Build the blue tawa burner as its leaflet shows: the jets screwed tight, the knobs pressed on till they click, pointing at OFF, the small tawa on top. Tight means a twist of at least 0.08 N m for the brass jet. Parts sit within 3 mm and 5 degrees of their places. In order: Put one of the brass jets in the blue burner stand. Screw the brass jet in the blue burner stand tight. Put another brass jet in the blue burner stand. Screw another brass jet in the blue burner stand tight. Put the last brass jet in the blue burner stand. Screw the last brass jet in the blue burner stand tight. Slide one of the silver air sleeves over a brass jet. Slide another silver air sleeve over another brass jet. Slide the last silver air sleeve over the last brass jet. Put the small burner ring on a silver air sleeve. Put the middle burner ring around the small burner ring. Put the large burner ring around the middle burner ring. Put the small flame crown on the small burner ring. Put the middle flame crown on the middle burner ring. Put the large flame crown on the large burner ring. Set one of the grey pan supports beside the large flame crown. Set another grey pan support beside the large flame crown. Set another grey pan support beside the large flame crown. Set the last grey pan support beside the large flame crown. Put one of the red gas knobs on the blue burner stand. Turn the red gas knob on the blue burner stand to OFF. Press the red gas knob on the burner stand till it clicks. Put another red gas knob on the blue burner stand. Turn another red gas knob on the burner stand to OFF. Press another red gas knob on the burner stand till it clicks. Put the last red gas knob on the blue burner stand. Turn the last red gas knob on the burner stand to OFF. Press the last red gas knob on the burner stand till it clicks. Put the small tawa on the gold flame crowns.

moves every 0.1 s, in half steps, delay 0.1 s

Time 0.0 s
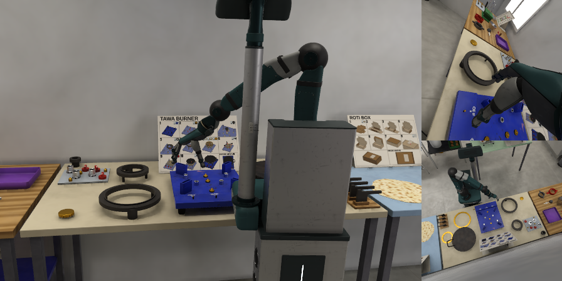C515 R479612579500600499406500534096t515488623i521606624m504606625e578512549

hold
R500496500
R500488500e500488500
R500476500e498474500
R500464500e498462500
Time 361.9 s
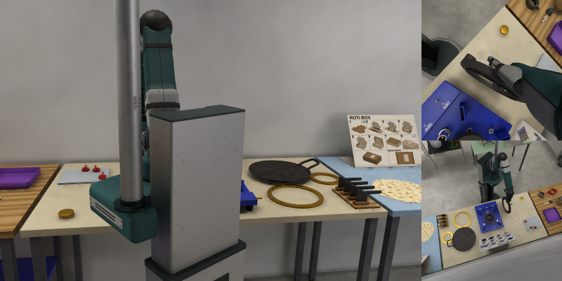C515 R447606597560580506421560491000t565596580i522562595m505558592e457491533

R498468500t499501500
R498482500t497501499i500498498
Rt499500500m500499497
Ri500498498
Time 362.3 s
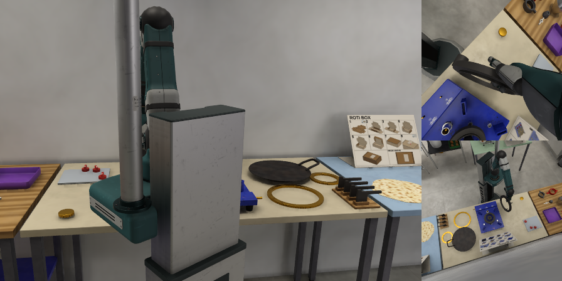C515 R447602597560580506421560491000t563597579i522563596m505555587e458490531

R498494500t498501500
R498490500t496502499
R498482498
R498472498t497501499
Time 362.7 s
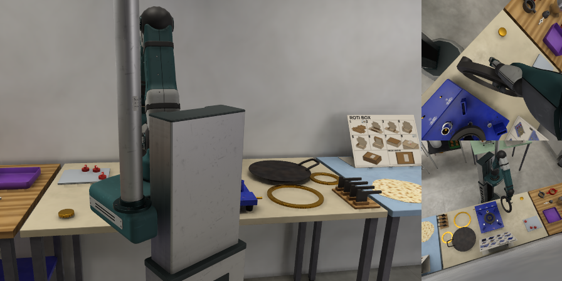C515 R447601597560580506421560491000t560598579i522564596m505554587e458490530

R498462498
R500448500t499500500
R500432500
R508422503
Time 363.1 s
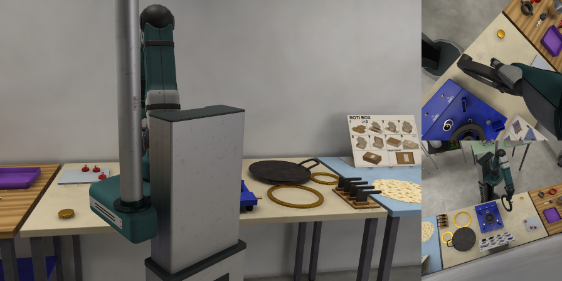C515 R447593597560580506421560491000t558599578i522564596m505554587e460488525

R517418508500502500500
R537430516500506500500
R556450524500510500500
R569472531500510500500
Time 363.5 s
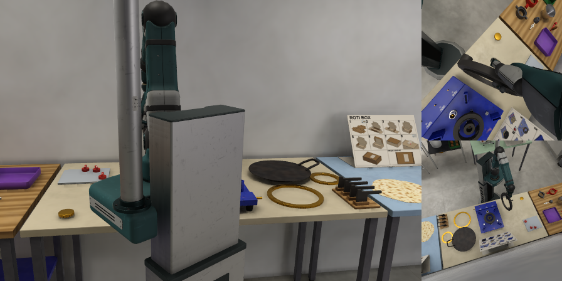C515 R453578599560580505420560493000t558599578i522564596m505554587e462487522

R575486534500510500500
R575494534500510500500
R575496534500510500500
R575494534500508500500m500500499
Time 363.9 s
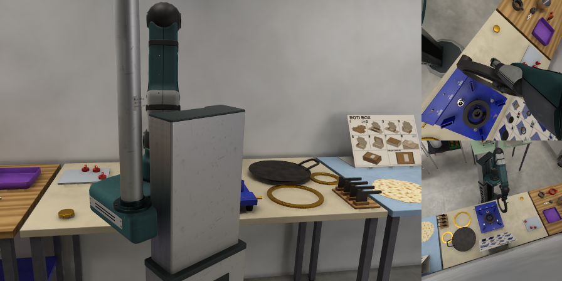C515 R469577606560580500420560499000t558599578i522564596m505554587e465488527

R575494534500508500500
R575496532502508500500
R575494532502506500500
R575494534500504500500i500498498
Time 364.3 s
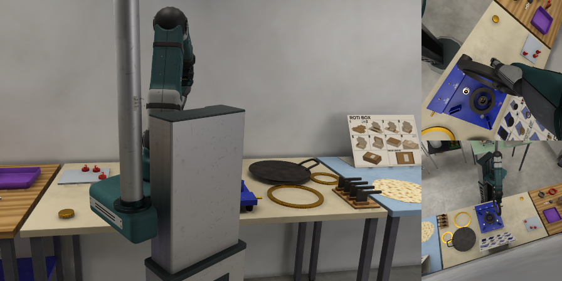C515 R484577613560580497420560504000t558599578i522564596m505555587e469490532

R575494534500504500500i500497497m500499498
R575494534502504500500
R575494532502504500500i500497498m500499499
R573494532
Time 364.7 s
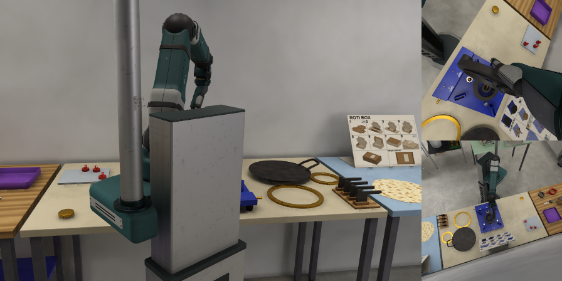C515 R500577620560580495420560506000t558599578i522564597m505554587e474494540

R573494532i500496497m500499498
R575494532500502500500i500497498m500499499
R575492532
R573494532i500496496m500500497
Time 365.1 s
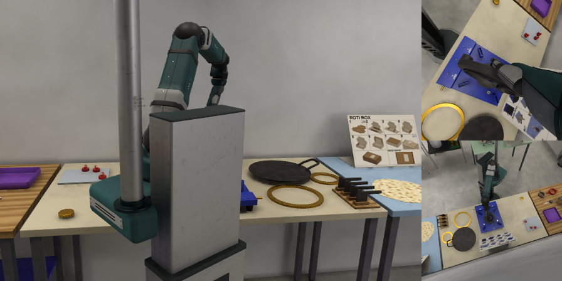C515 R517577627560580494420560508000t558599578i522564597m505554587e482500549

R573494532i500497497m500499498
R571504532
R565520529502498500500i500496496m500499498
R550540521
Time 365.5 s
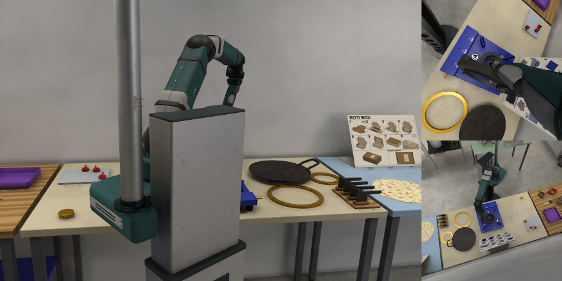C515 R533578634560580493420560508000t558599578i522564597m505554587e490509557

R527556511500498500500
R506556503
R498544498t501500501i500497497
R496528498
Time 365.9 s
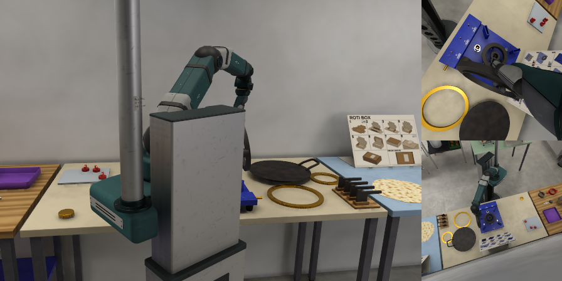C515 R541590638560580494420560507000t558599578i522563596m505554587e495517562

R496518498t503499501
R496508498t504498501
Rt505497501
hold
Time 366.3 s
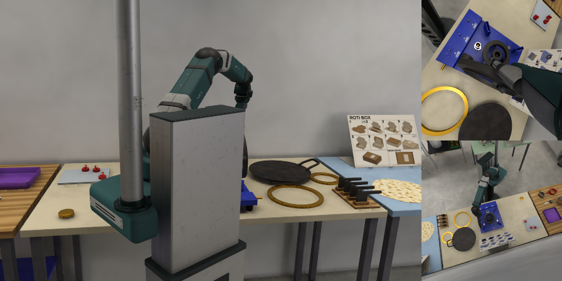C515 R541596637560580494420560507000t561598579i523564597m505554587e495518563

hold
hold
hold
hold
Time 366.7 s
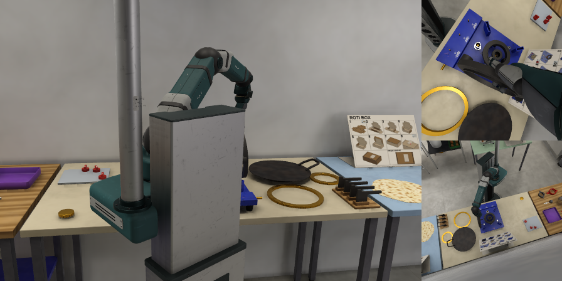C515 R541596637560580495420560507000t564596580i523564597m505554587e495518563

R496492496
hold
hold
R496492498
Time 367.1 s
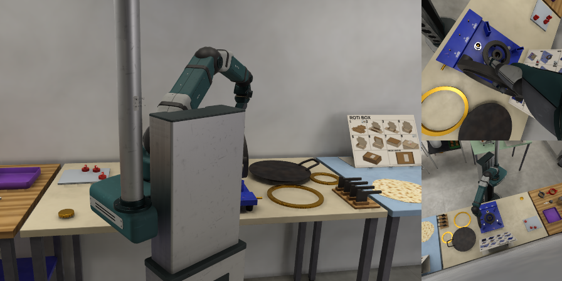C515 R541595637560580495420560507000t564596580i523564597m505554587e495517563

hold
R498494498
R498502498
R496512498
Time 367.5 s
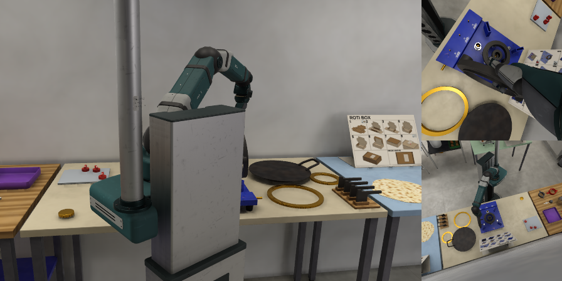C515 R541595637560580495420560507000t564596580i523564597m505554587e495517563

R490518497500500502500
R480520496
R467512492
R457504491
